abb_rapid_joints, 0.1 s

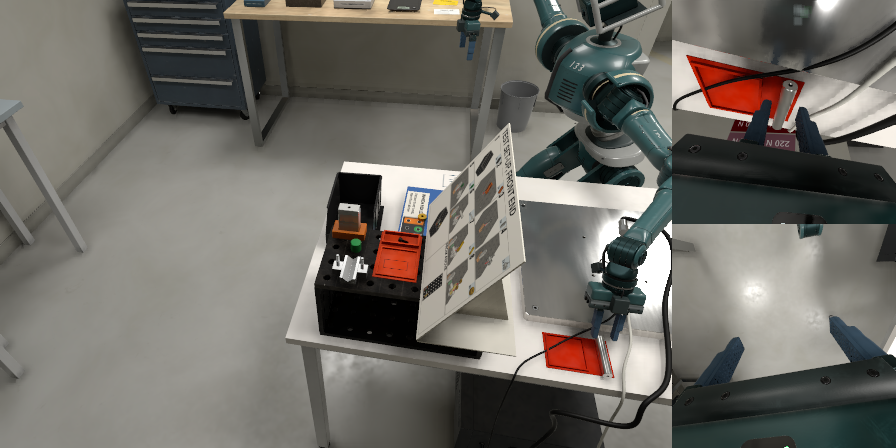R joints -15 127 29 113 127 -84 36, 369 -307 268, 0 0 -100, 0 100 0, 110. L joints 118 96 -127 56 -103 62 -139, 271 825 50, 9 39 -92, -97 23 0, 32. Torso joints 254. Base. Camera 884 1449 1022, 1 -73 -68, -100 3 -4
T_ROB_R: MoveAbsJ [-14.8,127.4,28.7,113.3,126.9,-84.3,35.8], vmax, fine, tool0;
T_ROB_R: g_MoveTo 110.0;
T_ROB_L: MoveAbsJ [117.9,96.4,-127.2,55.5,-102.7,62.5,-138.8], vmax, fine, tool0;
T_ROB_L: g_MoveTo 32.4;
Set_torso [253.6];
Set_base [0.0,0.0,0.0];

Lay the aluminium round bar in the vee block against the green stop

T_ROB_L: MoveAbsJ [116.5,96.7,-128.9,56.6,-101.6,60.0,-137.2], vmax, fine, tool0;
T_ROB_L: g_MoveTo 29.7;
Set_base [0.1,-0.1,0.0];
